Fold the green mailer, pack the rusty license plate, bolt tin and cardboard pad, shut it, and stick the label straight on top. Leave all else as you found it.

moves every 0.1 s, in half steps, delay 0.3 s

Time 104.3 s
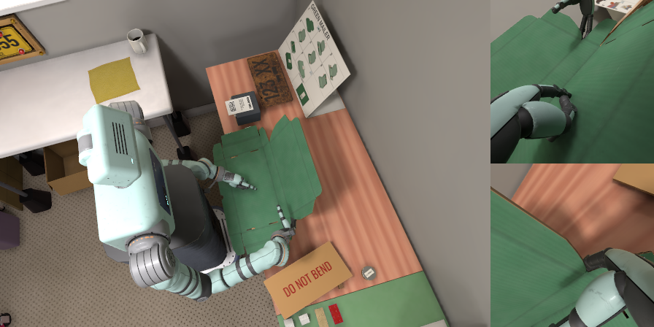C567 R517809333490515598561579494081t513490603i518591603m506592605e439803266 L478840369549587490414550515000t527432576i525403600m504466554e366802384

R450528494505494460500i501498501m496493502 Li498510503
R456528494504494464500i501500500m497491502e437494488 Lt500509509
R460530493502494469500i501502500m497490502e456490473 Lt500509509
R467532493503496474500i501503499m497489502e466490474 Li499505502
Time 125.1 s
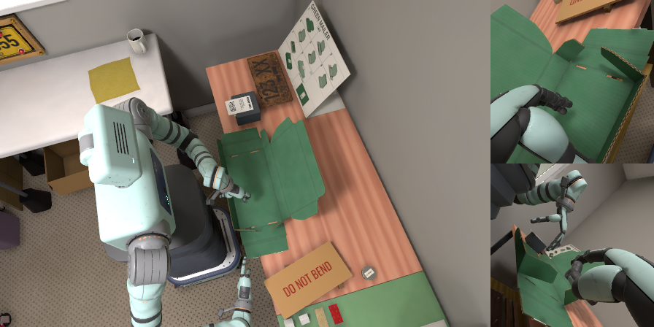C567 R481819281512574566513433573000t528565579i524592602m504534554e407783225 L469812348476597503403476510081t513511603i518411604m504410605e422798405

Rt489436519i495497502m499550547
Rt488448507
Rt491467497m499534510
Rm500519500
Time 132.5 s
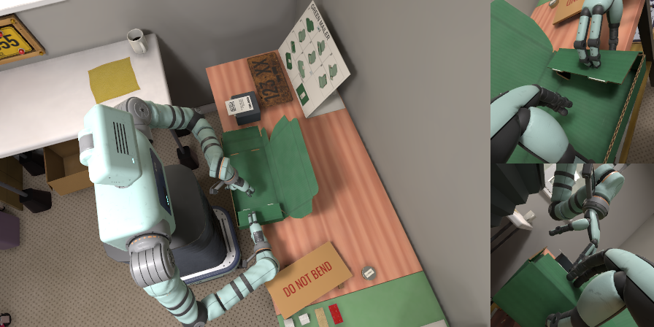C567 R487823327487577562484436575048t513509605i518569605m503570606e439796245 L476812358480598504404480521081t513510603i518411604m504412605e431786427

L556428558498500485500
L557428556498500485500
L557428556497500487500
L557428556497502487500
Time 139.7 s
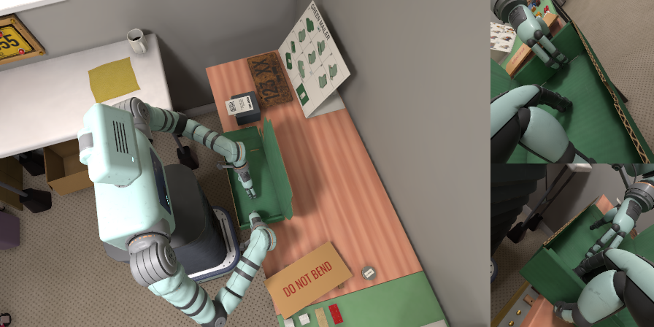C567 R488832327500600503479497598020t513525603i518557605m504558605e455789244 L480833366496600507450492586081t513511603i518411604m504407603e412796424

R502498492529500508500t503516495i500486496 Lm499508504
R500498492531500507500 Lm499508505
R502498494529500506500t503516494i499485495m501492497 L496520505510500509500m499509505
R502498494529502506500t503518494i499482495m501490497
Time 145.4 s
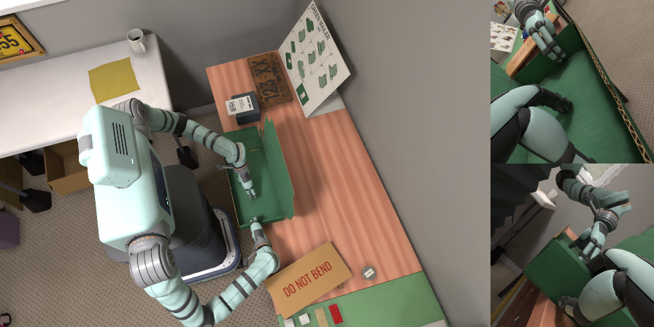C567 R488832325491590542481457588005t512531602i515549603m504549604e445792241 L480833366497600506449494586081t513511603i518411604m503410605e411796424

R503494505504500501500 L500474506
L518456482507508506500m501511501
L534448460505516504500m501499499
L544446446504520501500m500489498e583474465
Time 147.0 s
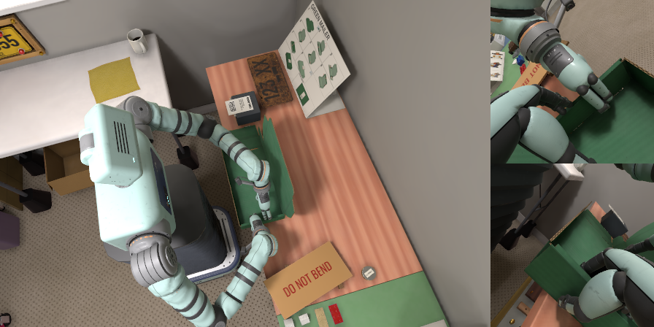C567 R488832326499600505478495598004t511532603i516548604m504549604e457787243 L496819341497600509468490594081t513511603i518411604m502412604e442783412

R499504504474500495500
R499502502484500498500
R498502499i500487494m500493497 Lm501496503
Lm501496503
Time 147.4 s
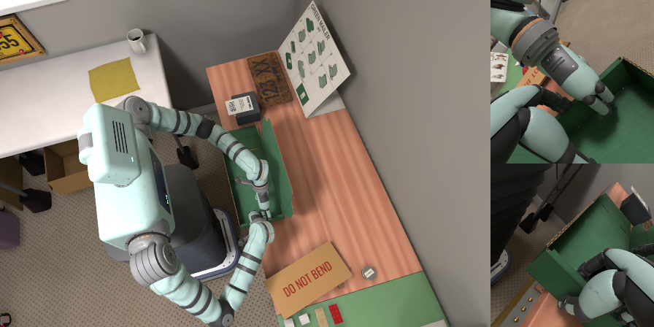C567 R488833327503599487479513597004t511532603i516548604m504548603e462786246 L496820341498600508468492594081t513511603i518411604m503412603e442784412

R500502500500498500500 Lm501495503
R500502500 L496520505
L494502521m501494502
R501502498501500502500t504529485 L490486537t500497501i500503501m501501501
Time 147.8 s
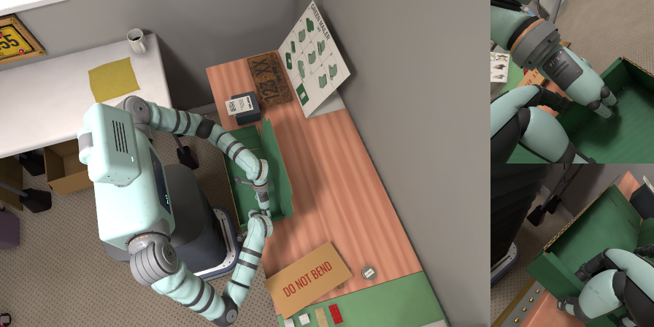C567 R488833327505598480480520596004t511531604i515547603m503548603e464785247 L496820342498600507468493594081t513511603i518411604m503412605e442784412

R504500495510498503500 L488478549t500492501i500508501m500513500
R507500491521498506500 L488476557502500501500t500489501i500511501m499515499
R505500489526498505500 L485482560498500499500t500488501i500512500
R506500485524498505500 L485488562t500488500i500510500m500509499
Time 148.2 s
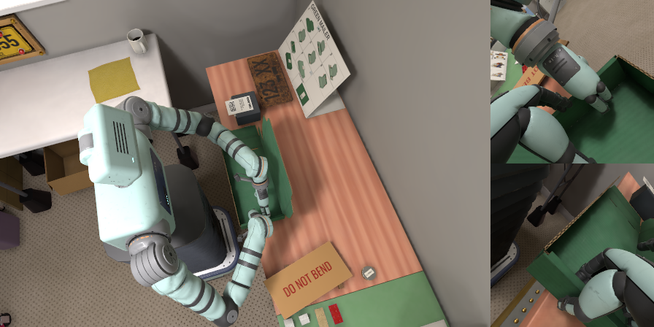C567 R489833327504598482479519596004t511531604i515547603m503548603e464785247 L495818347497599510468490594081t513510604i518413605m504409607e441782418

R511500470515498504500 L486492563498500499500t500496500i500504500m500504500
R516500452t503527485i502484493 L488490563496500499500t500496500i500504500m500505500
R517500438e483486466 L488492563496498501500t499500500i500500499m500501500e464500540
R520500431t503526486i500485494m501491496 L489492561496498501500t500492500i500505500m500503500
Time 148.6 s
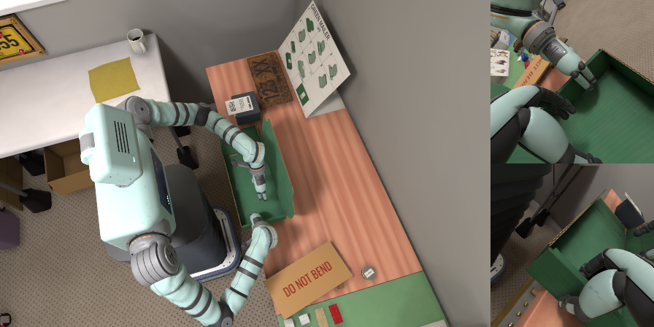C567 R490833324500600499477501597003t511533603i515549604m503549604e459785241 L493815361497600509468491594057t513495605i518427606m503424605e435781429

R519500426i496490497 L487490561496500499500t500499500i500501500
R519500426500498500500t505526486i495492497m501489495 L486490563496500499500t500496500i500504500m500503500
R519500435i497489495 L486492563496500499500t500501500i500499500
R516500444i498487494 L488492557496500499500
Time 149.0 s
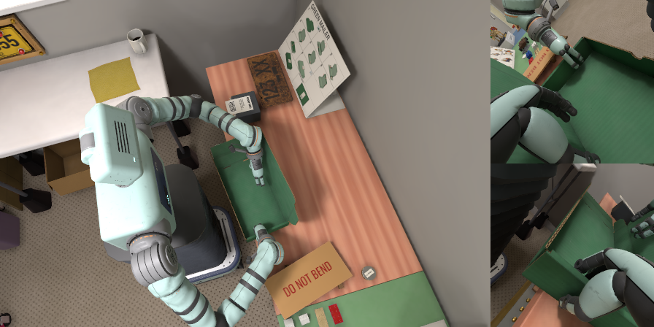C567 R494833313500600500477500597003t510533603i522547604m503551604e457782235 L491813373498600505467494594053t512493605i518429605m503427606e429781436

R511500460 L494494536
R505500474
R502500484501498498500
L499498498
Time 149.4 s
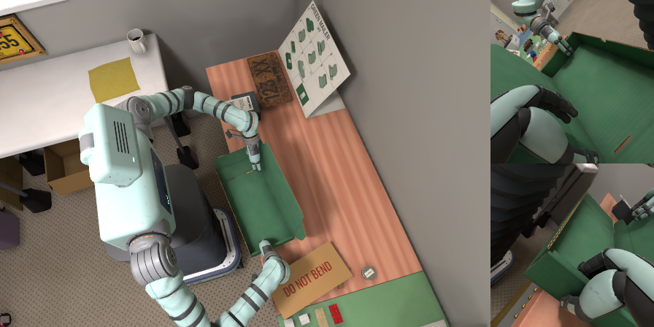C567 R498833299500600500476500597003t509534603i518549604m504551604e454777228 L488812386499600502467498594049t513491605i518430605m503429606e422778444

R499500498500500500500t507525486m500488494
hold
Rt505519491i498490496m500491496
R499498504496494499500t501507498i499497499m501497499
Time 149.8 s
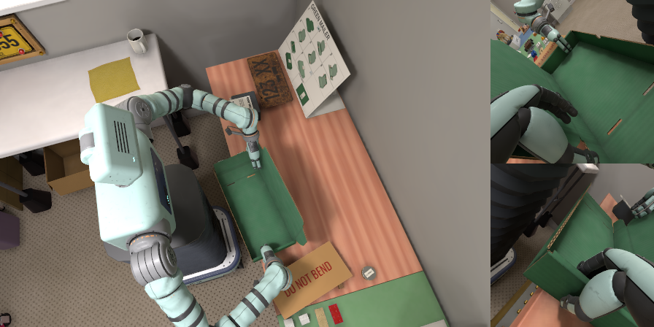C567 R499833295500600501475500597003t509534603i519548604m504551604e454776227 L488812387499600502467498594049t513491605i518430605m503429606e421778445

R503498505494488498500t499500500i500501500m501500500
R504498507494486498500t500499500i501502500m501502500
R502498509495486496500t500499499i501502500m500503500
R502496509495488496500t500499499i501502500m500503500
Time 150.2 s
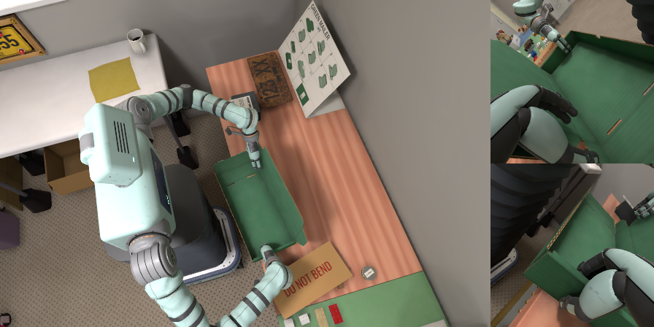C567 R499833296501600498471502596006t509532603i518549604m504551604e456776228 L488812387499600502467498594049t513491605i518430605m503429606e421778444

R502488507496488499500t500498499i500503500m500503500
R499460504501492502500t501489501i500509501m500508501
R498432501508498502500t502492501i499505500m500505500
R492428512508502502500t502489501i499509500m500509500
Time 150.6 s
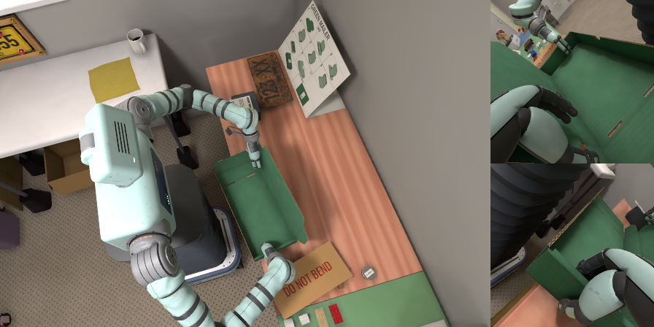C567 R501832297502600494462506592011t509530603i519552605m504554604e459775230 L488812387499600502467498594049t513491605i518430605m503429606e421778445

R486440529505506504500t502488501i499512500m500512500e511488499 L492498506500498500500
R475464557499514502500t501484501i499517501m500516501e512508516 L470506533498490499500
R465484586496518499500t501485500i500514500m500513500e518522532 L445514561498484499500e418508531
R460490597494520498500i500507500m500506500e523528544 L439518576500482500500e410502533
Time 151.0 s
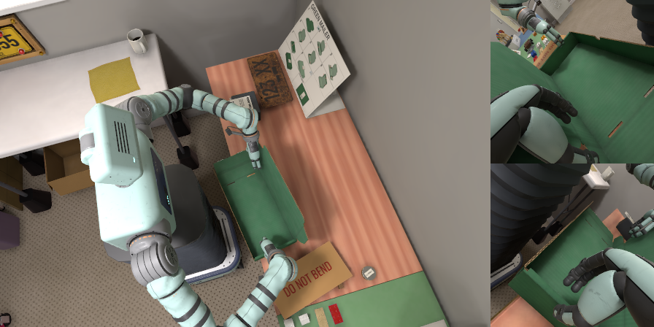C567 R500820299501600498462502592029t511520604i518560605m504562605e461770227 L488812387499600502467498594049t513491605i518430605m503429606e421778445

R458492598494520498500e525532553 L452516574502482501500e424494526
R458492596494520498500e526532561 L496514557506488502500
R462496591494520498500e525532567 L544514542511496505500
R471512575496518499500e513534564 L572518526512500508500
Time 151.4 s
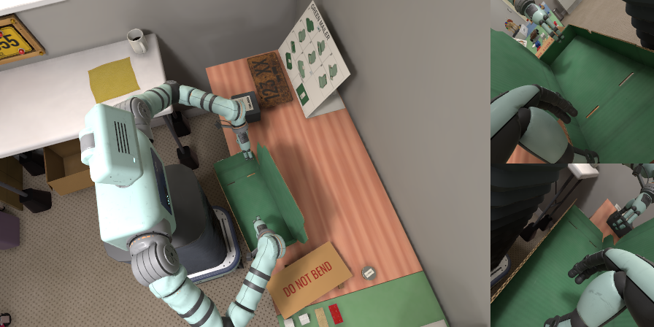C567 R492816317501600495475505597059t512504604i518575605m504576605e465774233 L478815401499600501456498590049t513491605i518430605m503429606e406779450

R477530560498514499500e497536553 L573524512512500508500
R484556533498508499500e478538535 L542540491
R488576511 L504550472504498499500
R491566502 L467532464503496497500
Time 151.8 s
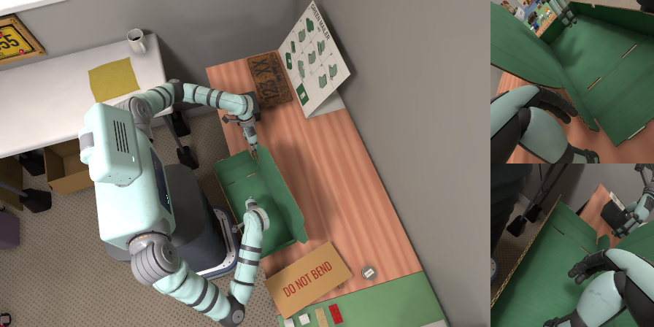C567 R485818336501600490489510599060t512503604i518575605m504576605e470781247 L487820410494600508453490588049t513491605i518430605m503429606e410777450

R494542498 L444504463504494495500
R497518497 L443496459504488493500
R499510496 L452498451504482493500
Ri500501500 L464498442507478491500e467532476
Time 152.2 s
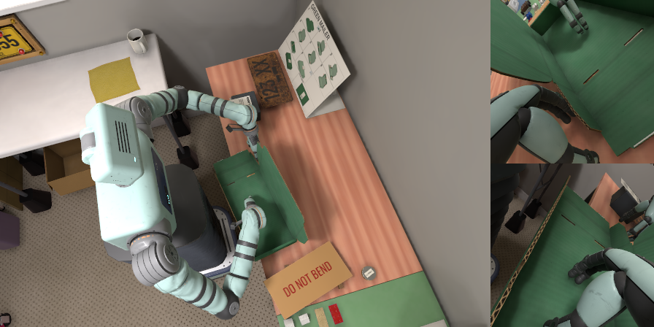C567 R483833340501599490491510599059t512503604i518575605m504575605e464789253 L485827403495599512450487586049t513491605i518430605m503429606e410782446

L479498434507478491500e482538462
Ri500502500m500502501 L497498431507476491500e502540451
L515496432509476490500e516538442
Ri500502500 L529498440509474490500
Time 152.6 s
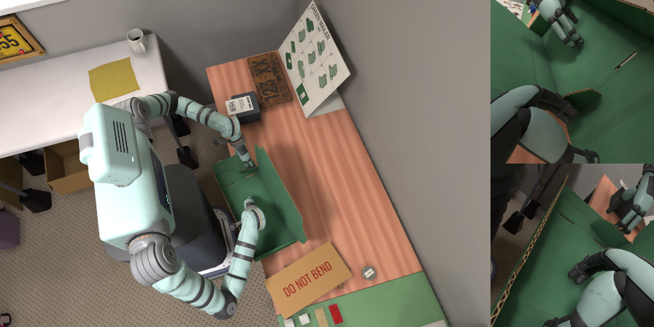C567 R483833340501600491491509599059t512503604i518574605m504574605e463789252 L477827393499599515438487578049t513491605i518430605m503430606e404786444

Ri500503500 L540498453508476492500m501499500
L546498469508484494500
Rm499502501 L545498481m500498499
L529498492501498498500
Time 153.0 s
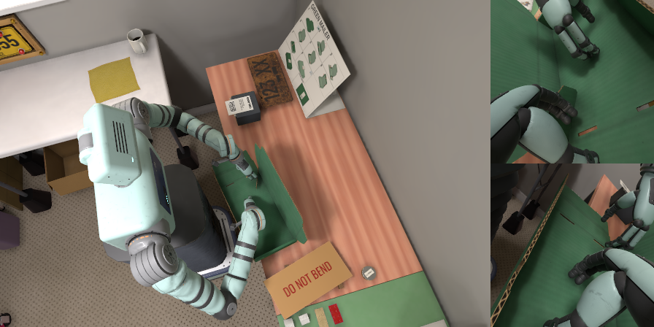C567 R483833340501600492491508599059t512503604i518575605m504575605e463789252 L481828379502598521424488563049t513491605i518430605m503430606e406794431

hold
Ri502501501m501502502 Lm499494501
Lm498493501
Rm502502502 Lm498492501
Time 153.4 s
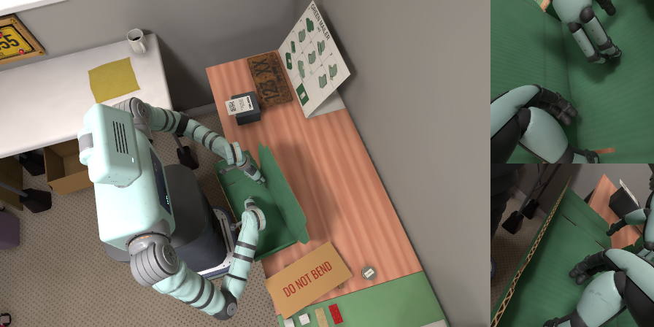C567 R484833340501600492491508599060t512503604i517576605m502576605e463789252 L489828376503597524420488559047t513491605i518430605m505434604e414796424

Lm498492500
L499492504m498491500
Rm502502501 L475464514498504501500m498491500
Ri502501499 L448438523495510505500m498492500
Rm502502501 L425446531490520506500m499497500
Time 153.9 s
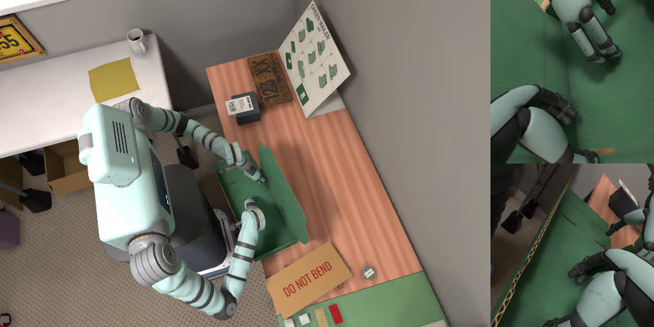C567 R484833340501600492491508599060t512503604i518576606m502576605e463789252 L488828376503597524420488559048t513492605i518430605m504432605e414796424

L413464536485530508500m500502500
L403480535483536510500m501505500
Ri499500500 L397492533483536510500m501505500e408468559
Ri499499500 L395498526483534510500
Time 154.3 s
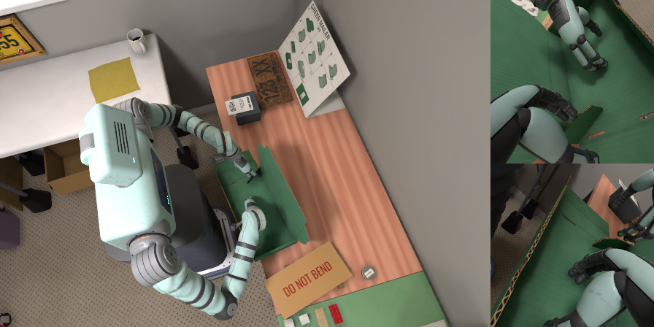C567 R484833340501600492491508599061t512503604i519577605m503576605e463789252 L474817381502599516430490571052t513492605i518430605m502424605e404792436

L395500518485530508500
Ri499499500 L396504500497518510500
L402514485509508511500e440492500
Rm503503502 L431540478512502508500
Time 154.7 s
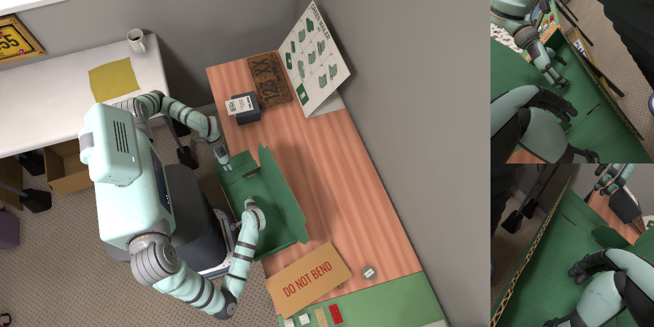C567 R484833340501600492491508599060t512503604i519576605m503575605e463789252 L455816386500600505448496585050t513492605i518430605m503428605e389787445

Ri499499501m503504502 L466558482507500504500
L507544498
Ri499499500 L542518514
L562500517
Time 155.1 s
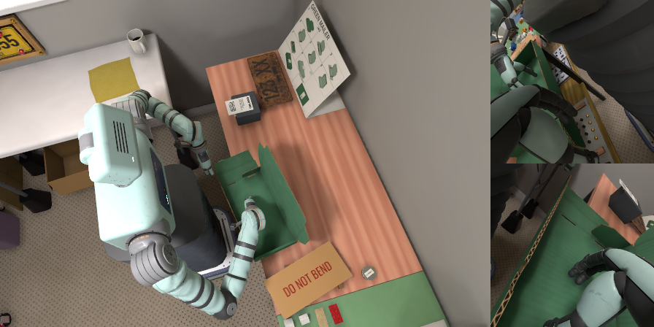C567 R484833340502600492491508599060t512503604i518576605m503575605e463789252 L438823384495599510452489587050t513492605i518430605m503429605e374785445

L570492511m500501500e564508501
Rm501503501 L569492492e570516489
Ri501501500m500503501 L562492472e571520478
L550494454e567522469
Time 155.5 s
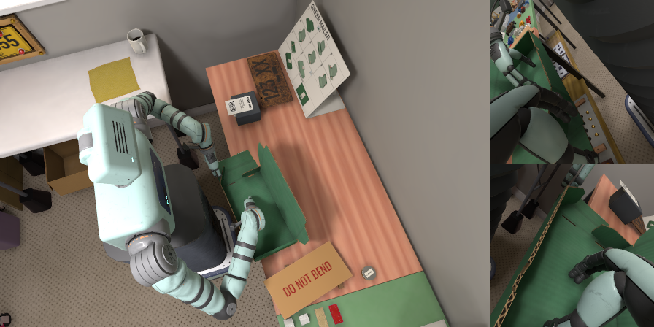C567 R483833340502600492491508599060t512503604i517575605m505576605e463789252 L447827386494599510453488587050t513492605i518430605m504429605e380787444

L537496442500500500500e556522462
L520498437m500499500e541522460
Rm499503501 L501498438e524522459
Rm499503502 L485500444
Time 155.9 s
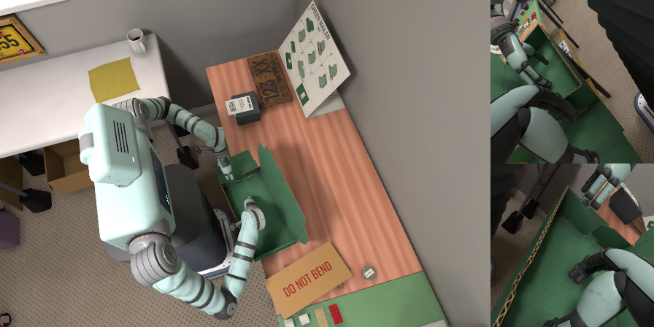C567 R483833340501600492491508599060t512503604i517575605m505576605e463789252 L460827377494599511453488587049t513492605i518430605m503430605e398792438

Rm498503502 L478500452i500499500
L485500473
L495494496
L511468526
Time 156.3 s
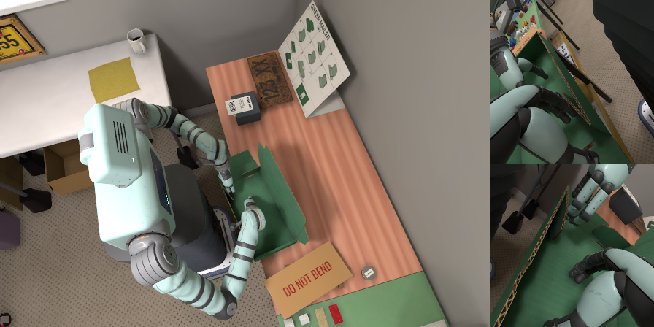C567 R483833340501600492491508599060t512503604i517576605m504576605e463789252 L459827366494599511453488587049t513492605i518430605m503429605e401796431

Rm498504502 L520442554498500499500t500503500i502494500m500497500
L501446571486496492500t500509500i501491500m500492500e454470553
L471468579470494481500t500514500i500487500m500487500e377476546
L448486581458490473500t500516498i500488500m500484500e323472529
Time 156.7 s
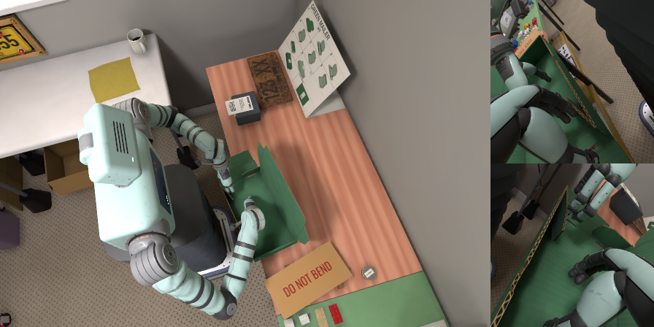C567 R483833340501600492491508599060t512503604i518576605m504576605e463789252 L460821370494599510452489587051t513492605i518429605m503429605e403793435

L436498580450488469500e306462503
L434510579449484467500i500495499e316456473
L436522578452478466500i500497499e344466441
L439534576456472465500e376486409
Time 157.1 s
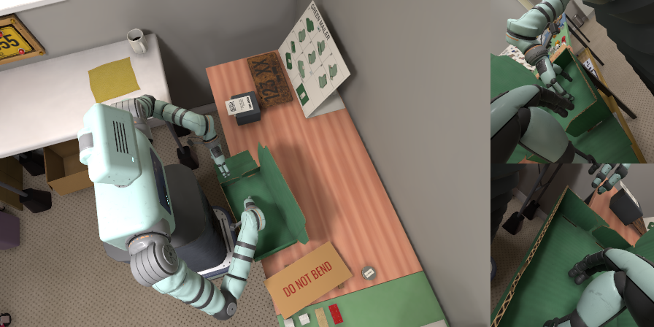C567 R483833340501600492490508599060t512503604i518576605m503575605e463789252 L451816386512597480448524582081t512508604i518414605m503412605e369786441

Rm499505501 L443540571462470466500e414504399
L463528544479478479500
L487510515493490494500
hold
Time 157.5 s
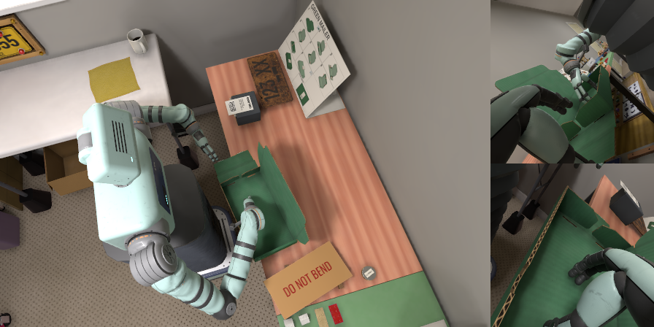C567 R483833340501600492491508599060t512503604i518576605m503575605e463789252 L440821400538581456446559561081t512510603i518412605m503411605e346782430

L504500501
hold
Rm500505502
Ri499499500 L504500499
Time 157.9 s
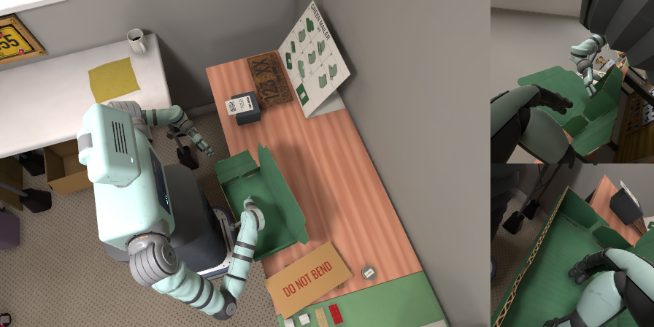C567 R483833340501600492491508599060t512503604i518576605m503576605e463789252 L437823404546576453446566553081t512510603i518412605m503411605e340783421

L506500500
hold
hold
hold
Ri500501500
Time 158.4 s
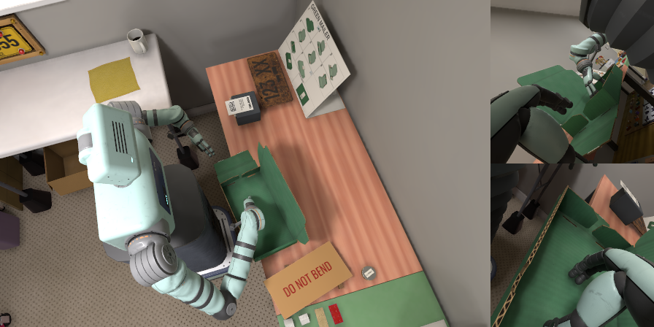C567 R483833340501600492491508599060t512503604i517575605m503576605e463789252 L438824404546576454446565553081t512510603i518412605m503411605e341783421

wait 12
R507516496496498501500 L489542501500496500500
R509522496 L477586502500492500500
R510522494 L482596497502492501500
Rm498507502 L498584491
L516558480
L530534467
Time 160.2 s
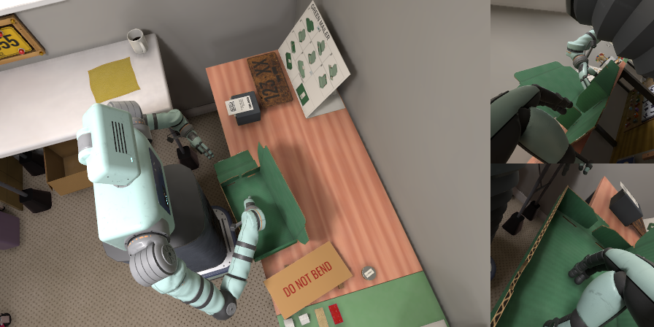C567 R483833340502600493490507599060t512503604i518575605m504575605e463789252 L435833404548575455445566551081t512510603i518412605m503411605e341786416

R507522496492500500500 L536514460500500500500
Ri500501500m498508502 L537500450498500499500
Rm499511502 L537492444499500498500m502493499
Ri502505501m499513502 L529486456497500495500m502496499
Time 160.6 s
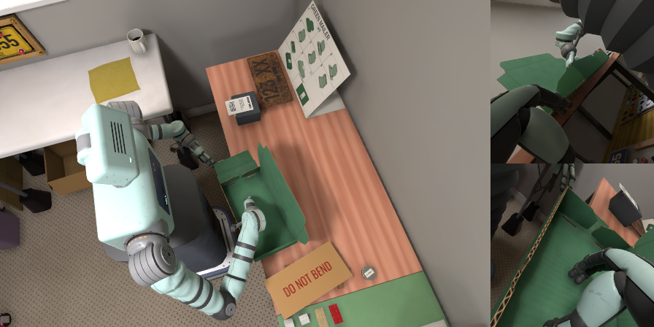C567 R484833340502600493489507599059t512503604i517575605m504574605e463789252 L436847400549575456444566550081t512510603i518412605m502413606e347792410

Ri502505501 L523480469495502495500
Rm499513501 L521474479493502494500t500498501i500501500m501500499
Ri502505500 L521470483492500492500
Rm499513501 L521468485492500492500m500501500
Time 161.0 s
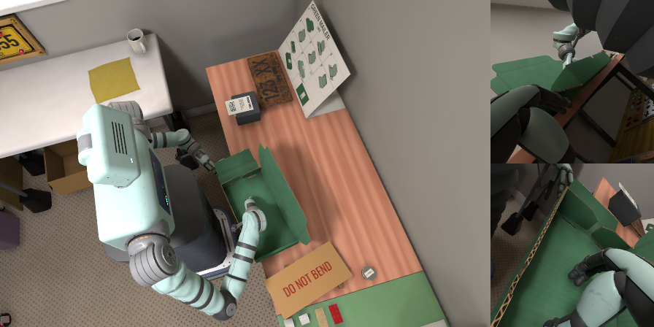C567 R484833340502600494489506599058t512503604i517573605m503573605e463789252 L444846388552572454446569548081t512510603i518412605m504410605e351796404

Ri502506500m499513501 L523468486493500494500t500499500
L527470485t500497501i500499500m499502500
L532474484500502500500t500496501i499500500m499502500
Ri503507499 L534474483500506500500t500490502i500503501m499504500
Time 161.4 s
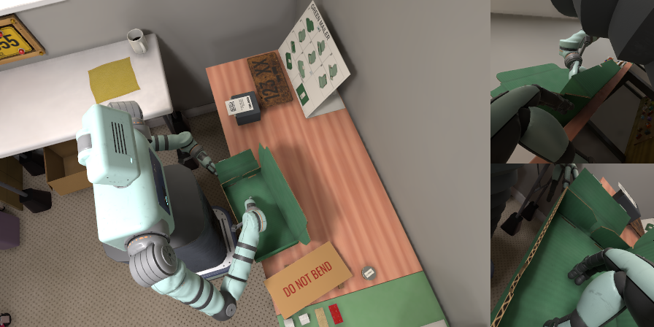C567 R484833339502600494490506599059t512503604i517574606m503576605e463789252 L448839384556566450451575544081t513509604i518416606m504414605e352796402

Rm498506501 L533470486501510502500t500481503i500508501m500507500
Ri503508498m499504501 L531466494501514502500t500479502i500509500m500508500
Rm499503502 L529464502503520503500t501474500i500512500m500510500
Rm499502502 L526462505503522505500t501476496i500511498m500508499
